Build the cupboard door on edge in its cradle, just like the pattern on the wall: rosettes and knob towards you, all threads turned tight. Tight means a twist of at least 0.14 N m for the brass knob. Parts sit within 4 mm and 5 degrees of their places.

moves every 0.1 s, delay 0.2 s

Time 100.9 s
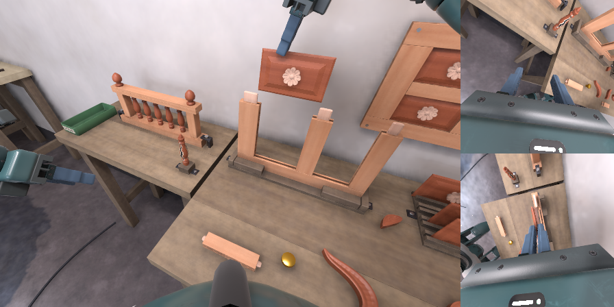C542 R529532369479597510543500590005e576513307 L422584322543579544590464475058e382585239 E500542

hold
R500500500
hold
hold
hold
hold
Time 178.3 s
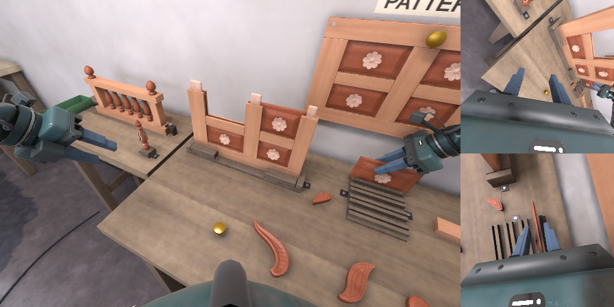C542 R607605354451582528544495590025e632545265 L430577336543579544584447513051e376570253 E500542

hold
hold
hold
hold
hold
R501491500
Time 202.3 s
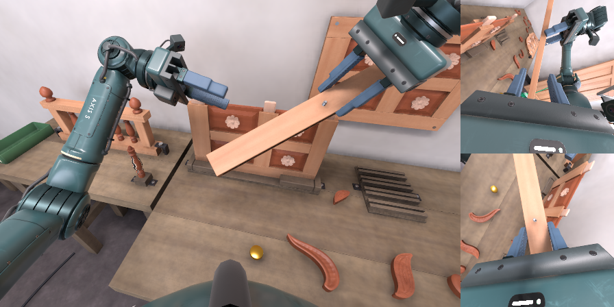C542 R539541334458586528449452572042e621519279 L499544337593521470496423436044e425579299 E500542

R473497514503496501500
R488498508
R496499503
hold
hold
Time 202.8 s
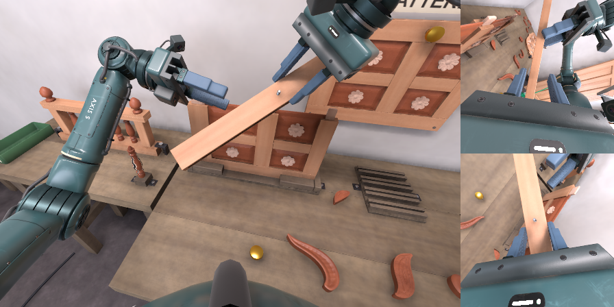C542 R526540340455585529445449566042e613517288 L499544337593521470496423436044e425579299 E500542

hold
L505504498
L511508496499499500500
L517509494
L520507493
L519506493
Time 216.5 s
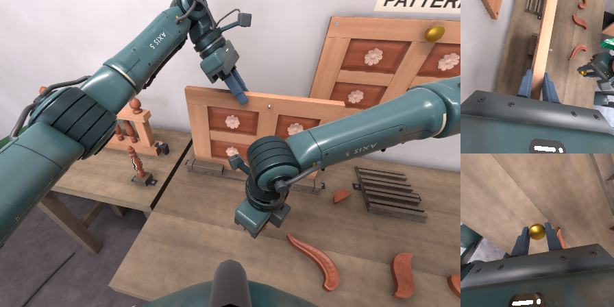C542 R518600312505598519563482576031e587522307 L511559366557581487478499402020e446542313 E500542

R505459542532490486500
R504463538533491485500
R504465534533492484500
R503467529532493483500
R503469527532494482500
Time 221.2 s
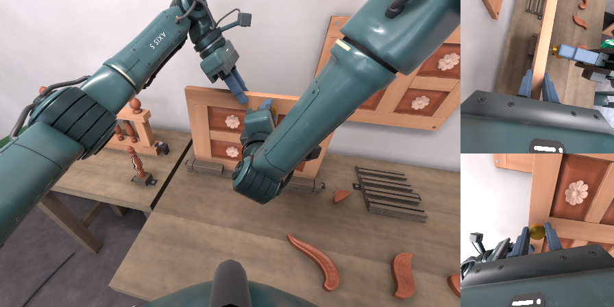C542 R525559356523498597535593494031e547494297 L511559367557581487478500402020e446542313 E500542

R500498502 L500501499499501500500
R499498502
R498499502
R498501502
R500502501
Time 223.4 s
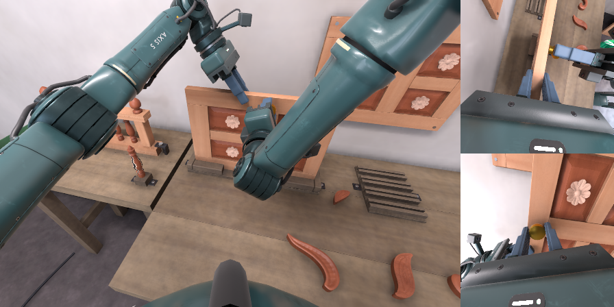C542 R525559358523498597526596496031e549495298 L511559367557581487478499402020e446542313 E500542

R502499502514500554500
R501499501514500555500
R501499501515500555500e523521510
R501499501515500554500e514513506
R501499501515500554500e506507503
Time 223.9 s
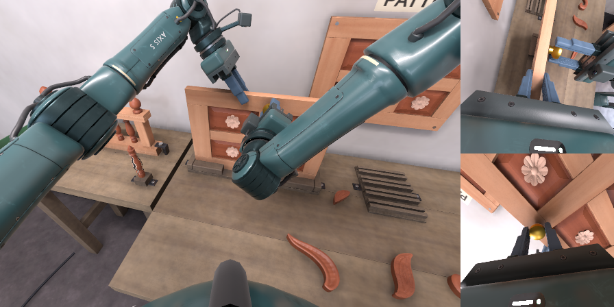C542 R525559358523499597437576516031e564506306 L511559367557581487478500402020e446542313 E500542

R502499501514500554500e503503501
R502499501514501554500e501501500
R502499501514501555500e500500500
R501499501515501555500e500501501
R502499501515500554500e501501501
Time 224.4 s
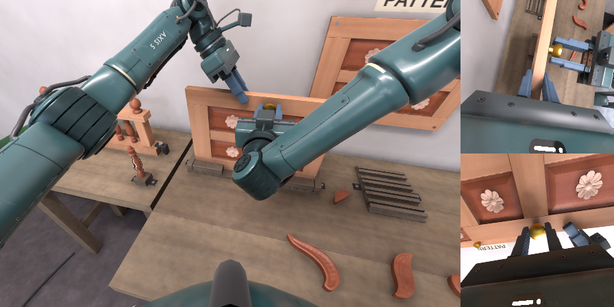C542 R525559358523499597403487523031e566508306 L511559367557581487478499402020e446542313 E500542

R502499501514500554500e501501500
R501499501514500554500e499498499
R501499501514500554500e499498499
R501499501515500555500e500499500
R501499501515500555500e501500500
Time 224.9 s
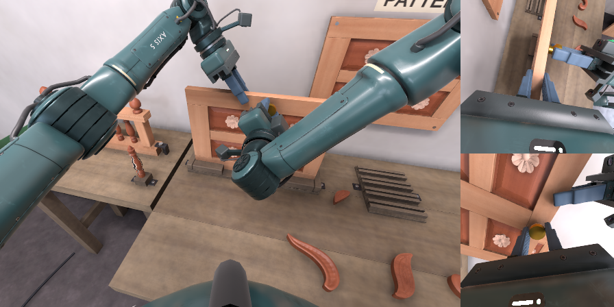C542 R525559358524499597456411509031e566508306 L511559367557581487479499402020e446542313 E500542

R501499501515500554500e501502501
R501499501515500554500e501502501
R502499501515500554500e501500500
R501499501515500554500e501500500
R502499501515500554500e501501500
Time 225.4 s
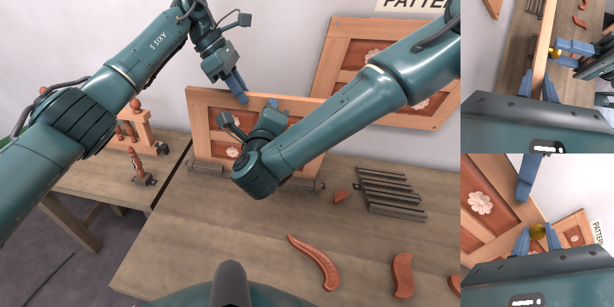C542 R525559358524499597549414487031e566508307 L511559367557581487478500402020e446542313 E500542

R502499501515500554500e501501501
R502499501515500554500e501501501
R501499501514501551500e498499500
R501499501509501533500
R502499501504501514500
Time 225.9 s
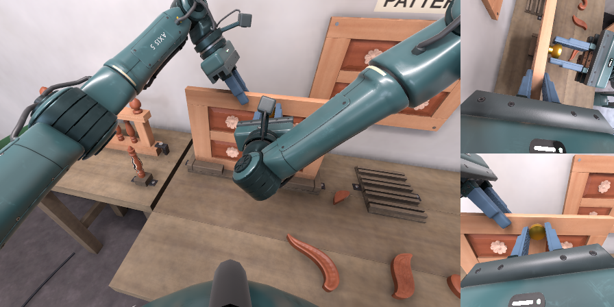C542 R525559358523498597597493477031e567509307 L511559367557581487478499402020e446542313 E500542

R502499501
hold
R501499501500501500510
R501499501500501500507
hold
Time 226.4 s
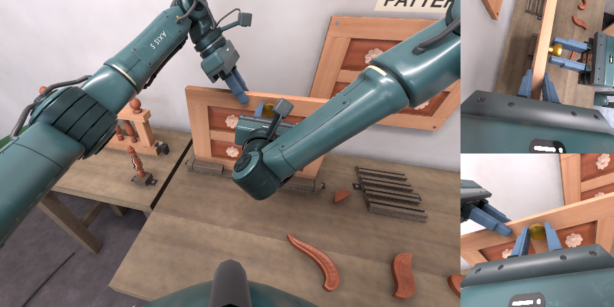C542 R525559358523498597597505477032e567509307 L511559366557581486478499402020e446542313 E500542

hold
R500500500499500496500e495496499
R500501500495500478500e486486495
R499500500490500459500
R499500499487501449500
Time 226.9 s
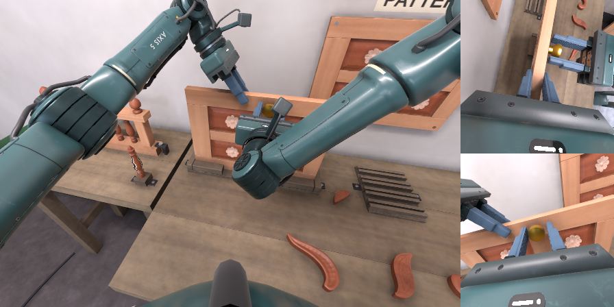C542 R525559359524498597597493476038e565507306 L511559366557581486478499403020e446542313 E500542

R500500500486501447500e468475485
R500501500486501446500
R500500500486501447500
R500500500486501447500e479488488
R500500500486501447500e491495495
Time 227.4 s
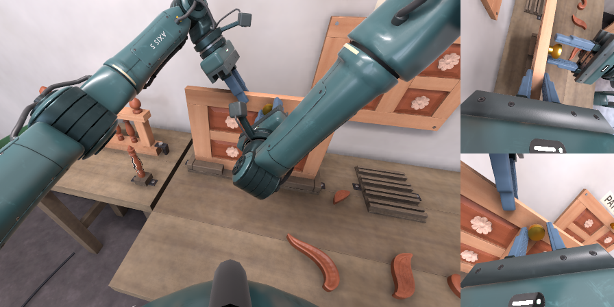C542 R525559359524497597549414486038e549496299 L511559366557581486478499403020e446542313 E500542

R500501500486500447500e499499500
R500501500486500446500e501500501
R500500500486501446500e499499499
R500500500486501446500e499499499
R499500500486501447500e500500499
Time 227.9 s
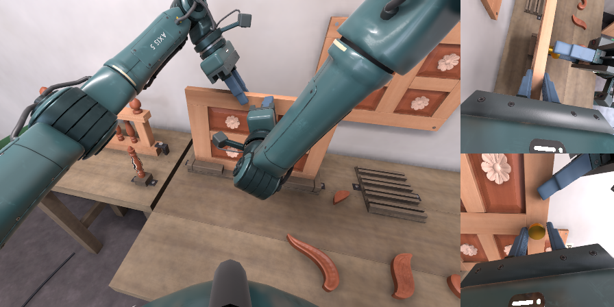C542 R525559359524498597456410509038e546494297 L511559366557581486478499403020e446542313 E500542

R500500500486501447500e501501500
R500500501486500446500e502501501
R500500501486500446500e502500501
R500501500486500446500e501501501
R500500500487501446500e501501501
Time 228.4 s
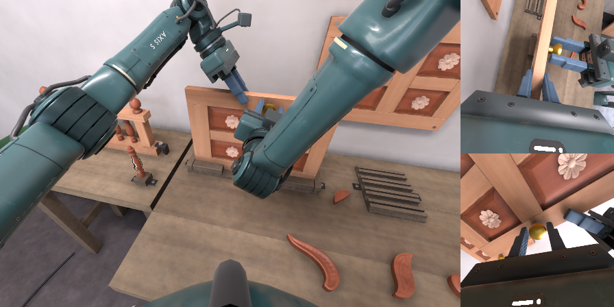C542 R525559359524498597403488523038e547494297 L511559366557581486478499403020e446542313 E500542

R500500500487501446500e497499499
R499500500486501446500e496498498
R499500500486501447500e499499499
R500500500486501447500e502500500
R501500501486500446500e502500500
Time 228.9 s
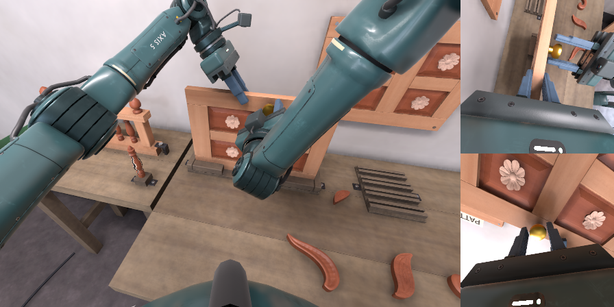C542 R525559359524498597438576517038e546494297 L511559366557581486478499403020e446542313 E500542

R500500501486500446500e501500501
R500500500486501446500e501501501
R500500500488501450462e500501501
R500500501492500468500
R500500501497500487500
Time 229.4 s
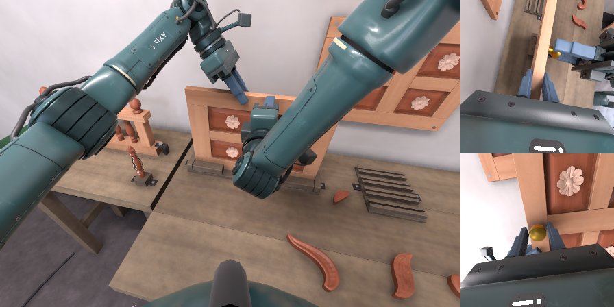C542 R525559359524498597526596496035e546494297 L511559366557581486478499403020e446542313 E500542

hold
R500500501501500503500
R500500501505500521500e516507508
R500500501510499540500
R500500501513499551500
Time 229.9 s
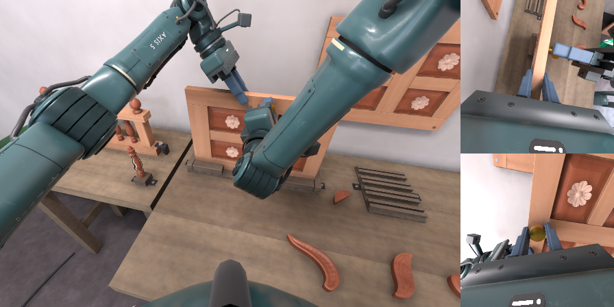C542 R525559359524498597527596495031e548495298 L511559366557581486478499402020e446542313 E500542

R500499500514499553500e532521515
R500499500514500553500
R500499501514500553500
R500498501515500553500e520520509
R501498500515500553500e510510504
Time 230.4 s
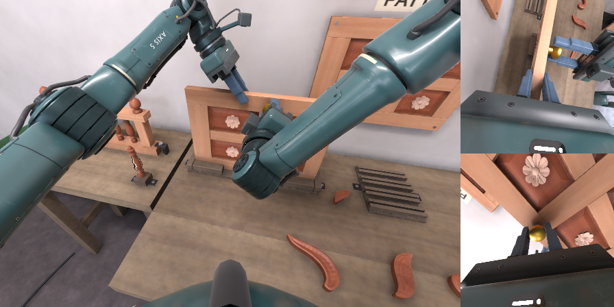C542 R525559359524499597447583514031e561503304 L511559366557581486478499403020e446542312 E500542

R501498500515500553500e502502501
R501498500514500553500e500500500
R501498500514500553500e500500500
R501499500514500552500e498498499
R501499500514500553500e496496498
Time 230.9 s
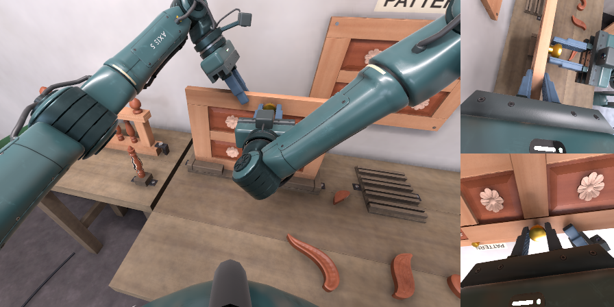C542 R525559359523499597403491523031e567509306 L511559366557581486478499402020e446542312 E500542

R501499500514500553500e498498499
R502499500514500553500e500500500
R502499500514500552500e500500500
R502499500514500553500e500500500
R502499500514500553500e500501500
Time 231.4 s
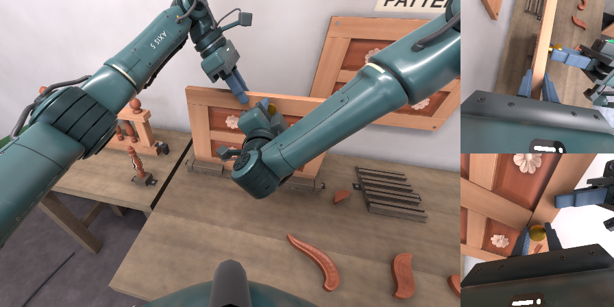C542 R525559359523499597453412510031e566508306 L511559366557581486478499402020e446542312 E500542

R502499500514500552500e500501500
R502500500514500552500e500501500
R502500500515500553500e499500500
R502499500515501553500e500502501
R502500500514501552500e500501501
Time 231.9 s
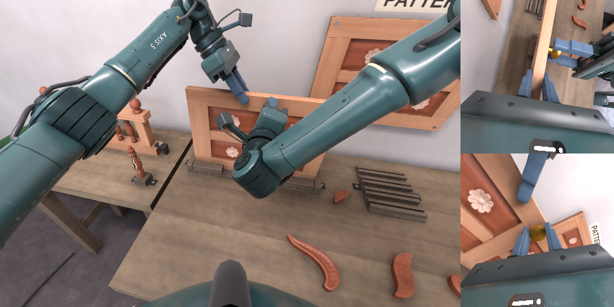C542 R525559359523499597545411488031e567508306 L511559366557581487478499402020e446542313 E500542

R502500500514500553500e500501500
R502500500514500552500e500500500
R502500500513501552500e502504501
R501501500513501553500
R501501500513500550500e518524507
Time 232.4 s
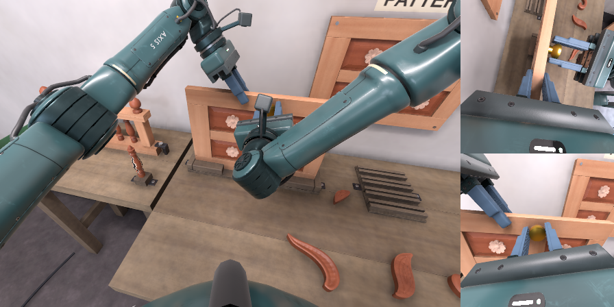C542 R525559359523498597597488477031e568509307 L511559366557581486478499402020e446542313 E500542

R502501500509500532500
R501501500503500512500
hold
hold
R501501500500500499510
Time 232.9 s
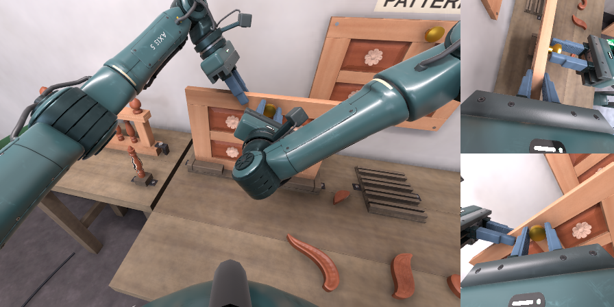C542 R525559359523498597590537479031e573516309 L511559366557581486478499402020e446542313 E500542

R501501500500500499507
hold
R499501500499500499500
R499501500496500487500
R499500500491500467500e483478494
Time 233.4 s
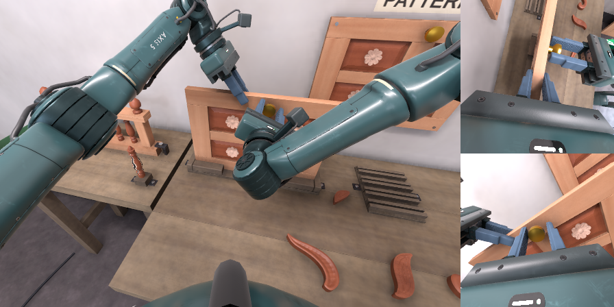C542 R526559359524498597590537479038e573516309 L511559366557581486478499403020e446542313 E500542

R499500500487501451500
R499500500486501445500
R500501500486501444500e469472488
R500500500486500444500
R500500500485501444500
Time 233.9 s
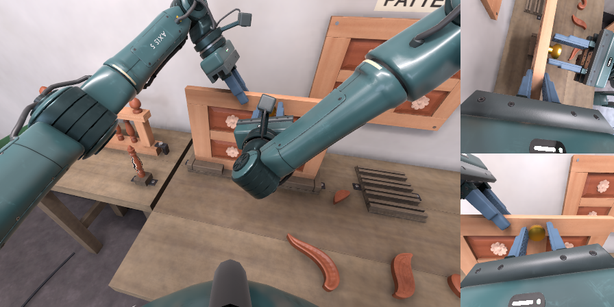C542 R525559359524498597587457478038e561503304 L511559366557581486478499403020e446542313 E500542

R500500500485501445500e466478483
R500500500486501444500e469483485
R500500500486501444500e483492491
R500501500485501445500e496498497
R500501500485501445500e501499500
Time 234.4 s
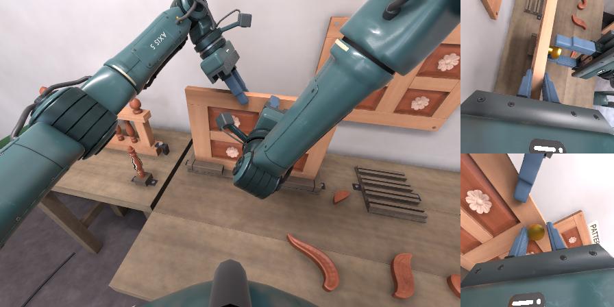C542 R525559359524497597508400495038e546494297 L511559366557581486478499403020e446542313 E500542

R500500500486500444500e501500500
R500500500486500444500e501500500
R500500500486501444500e501500500
R500500500486501444500e500500500
R500501501485501444500e500500500
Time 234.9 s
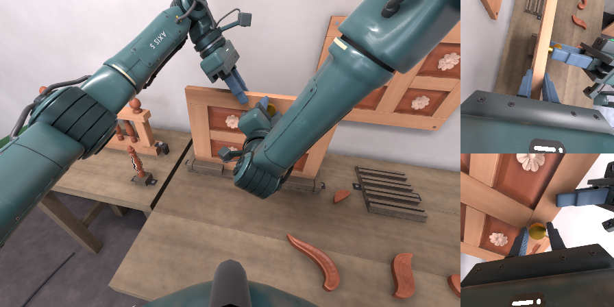C542 R525559359524498597428433516038e546494297 L511559366557581486478499403020e446542313 E500542

R500500501485501445500e500499500
R499500500486501445500e501500501
R499500500486500444500e501500501
R500500500485500444500e500500500
R500500500486501444500e500499500
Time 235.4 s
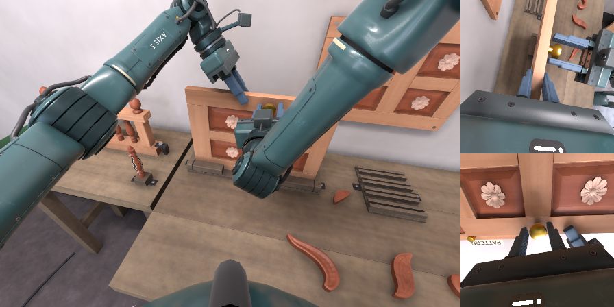C542 R525559359524498597411539523038e546494297 L511559366557581486478499403020e446542313 E500542

R500500500486501444500e500501500
R500501501486501444500e500501500
R500500501485501444500e501500500
R500500501485500444500e500500500
R500500501489500456462e502500501
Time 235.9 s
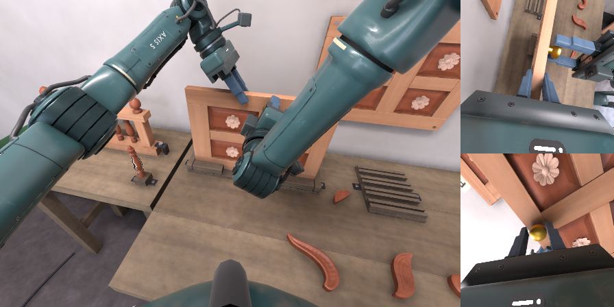C542 R525559359524498597486599505038e546494297 L511559366557581486478499403020e446542313 E500542

R500500500495500477500
hold
R500500500500500499500
R500500500503500511500
R500500500508500531500e522511511
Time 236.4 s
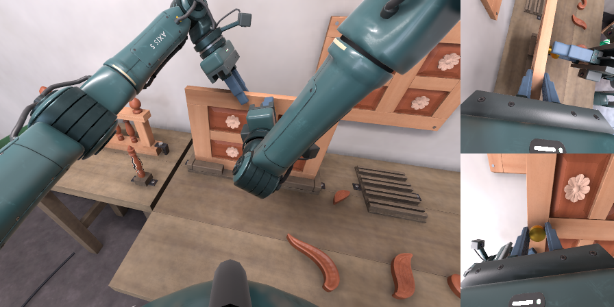C542 R525559359524498597527596496031e546494297 L511559366557581486478499403020e446542313 E500542

R500500500512499547500
R500499501514499553500
R500499500514499553500
R500498500514500553500e531525514
R500498500514500553500e523521510
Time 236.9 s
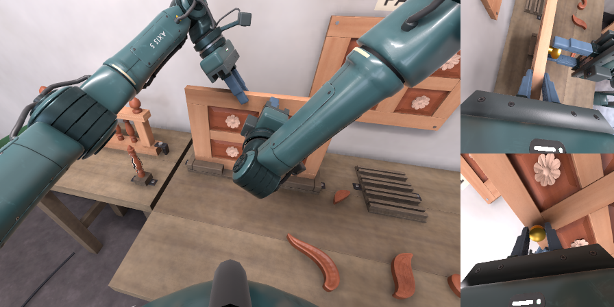C542 R525559359523499597453587513031e560502304 L511559366557581486478499403020e446542312 E500542

R501498500514500553500e511511504
R500498500515500552500e502503501
R501498500515500552500e500500500
R501499500514500553500e500500500
R501499500514500553500e500500500
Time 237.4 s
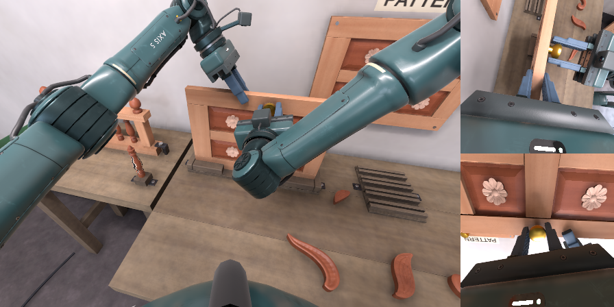C542 R525559359523498597403508523031e566508306 L511559366557581486478499403020e446542313 E500542

R501499500514500553500e500500500
R501499500514500553500e501500500
R501499500514499553500e501500500
R501499500514499552500e501500500
R501499499514500553500e500500500
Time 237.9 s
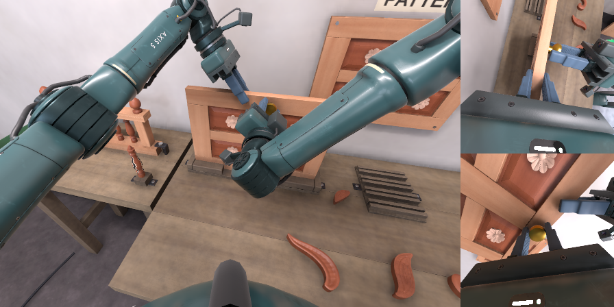C542 R525559359524499597439422514031e567509307 L511559366557581486478499402020e446542313 E500542

R501499499514500553500e500500500
R502499500515500553500e500500500
R502499500515500552500e500501500
R502499500514500552500e499498499
R502500499514500552500e497497499
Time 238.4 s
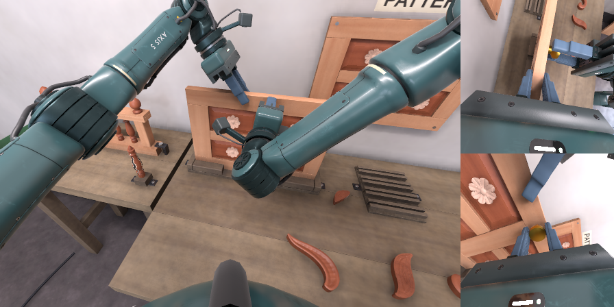C542 R525559359523499597529405492031e567509307 L511559366557581486478499403020e446542313 E500542

R502500499514500553500e497497499
R502500499514501553500e499500500
R502500500514501553500e500502501
R501500500514500553500e501503501
R501501500513500552500e510512504
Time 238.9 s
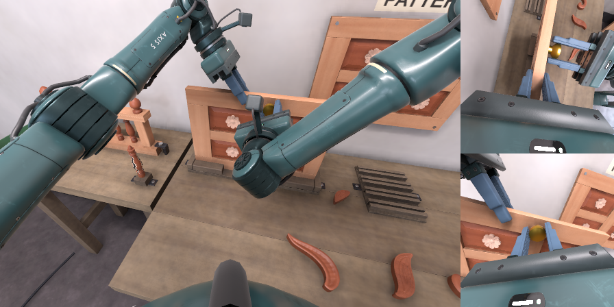C542 R525558359523498597593472477031e567509306 L511559366557581486478499403020e446542313 E500542

R501501500513500552500
R501501500510500541500
R501500500505500522500
hold
hold
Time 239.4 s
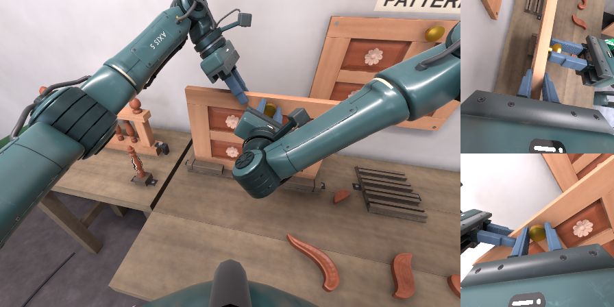C542 R525559359524498597586547480031e574517309 L511559366557581486478499402020e446542313 E500542

R500500499500500499510
R500500500500500499507
R500501500500500499500
Re497497500
R499501500499500496500
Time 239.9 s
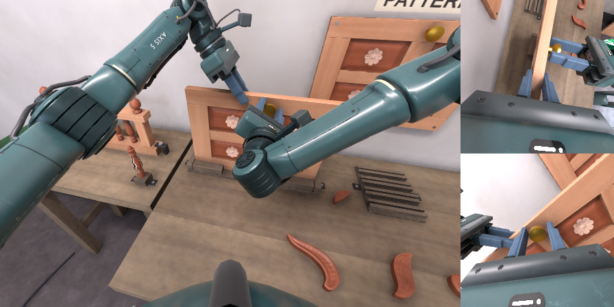C542 R526558359524498597585548480038e574517309 L511559366557581486478499403020e446542313 E500542

R499500500495500479500
R500501500490500460500
R500500500487501449500e474470491
R500500500486501447500
R499500500486501447500
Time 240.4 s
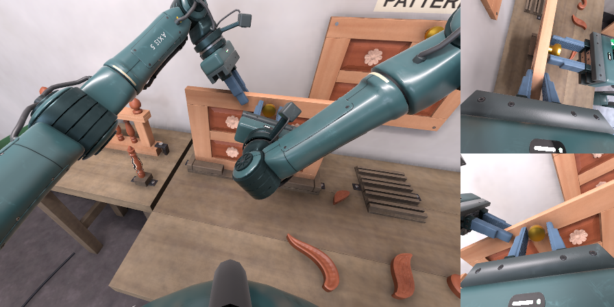C542 R525559359524498597597501476038e567509307 L511559366557581486478499403020e446542313 E500542

R500500500486501447500e469475487
R500500500486501447500
R500500500486501448500
R500501500486500448500
R500500500487500448500e481490489
